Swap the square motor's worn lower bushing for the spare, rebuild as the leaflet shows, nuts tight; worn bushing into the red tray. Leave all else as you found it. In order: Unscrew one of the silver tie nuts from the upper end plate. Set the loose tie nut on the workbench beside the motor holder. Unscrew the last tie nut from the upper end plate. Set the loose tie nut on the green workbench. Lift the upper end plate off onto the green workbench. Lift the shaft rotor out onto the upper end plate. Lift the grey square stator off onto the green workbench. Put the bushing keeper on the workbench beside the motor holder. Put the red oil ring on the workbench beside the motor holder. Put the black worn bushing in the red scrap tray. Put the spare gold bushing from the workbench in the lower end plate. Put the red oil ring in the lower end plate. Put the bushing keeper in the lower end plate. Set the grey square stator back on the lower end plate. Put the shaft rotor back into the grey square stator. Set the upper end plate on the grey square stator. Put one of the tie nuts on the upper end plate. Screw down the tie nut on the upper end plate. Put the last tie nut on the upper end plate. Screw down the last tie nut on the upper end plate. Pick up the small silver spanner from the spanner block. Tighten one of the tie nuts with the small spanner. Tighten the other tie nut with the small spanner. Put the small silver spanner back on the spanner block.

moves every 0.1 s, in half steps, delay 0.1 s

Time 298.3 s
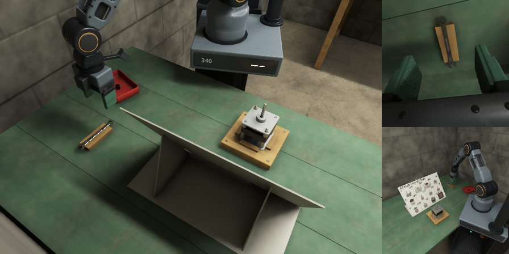C548 R441637395500600500582500443071e492532435

hold
hold
hold
hold
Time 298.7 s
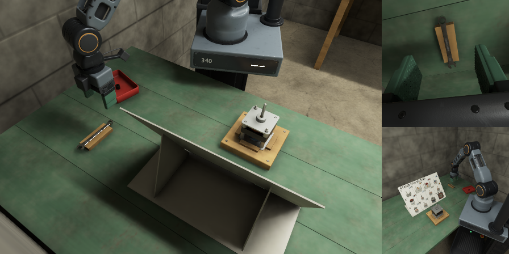C548 R441637395500600500582500443071e492532435

hold
hold
hold
hold
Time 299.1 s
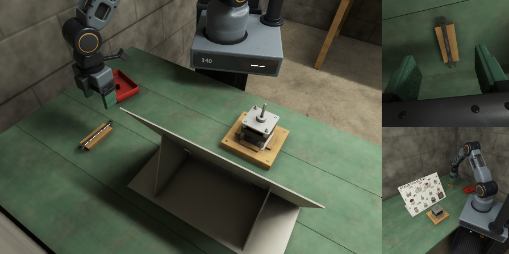C548 R441637395500600500582500443071e492532435

done
